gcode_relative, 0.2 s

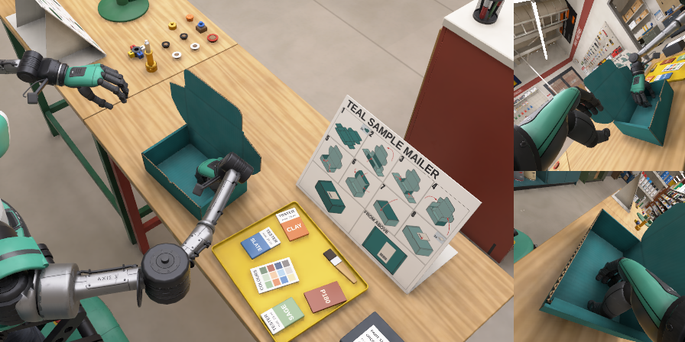R 595 -90 837, -1 0 -100, -2 100 0, 44, tips 16 19 124, 21 77 125, 4 78 125, -12 78 121, -27 80 109. L 489 174 1036, 45 -36 -82, -64 52 -57, 37, tips 15 -21 124, 21 -73 125, 4 -73 125, -12 -73 121, -27 -75 109. Base. Camera 165 -859 2048, 37 49 -79, 80 -61 0

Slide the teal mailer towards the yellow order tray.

T1 G91 G1 X0.0 Y0.0 Z0.0 A0.0 B0.0 C0.0 S53.7
T1 M100 (index) -0.2 1.2 -0.1
T2 G91 G1 X0.0 Y0.0 Z0.0 A0.0 B0.0 C0.0 S37.4
M100 (base) 6.0 -6.7 0.0
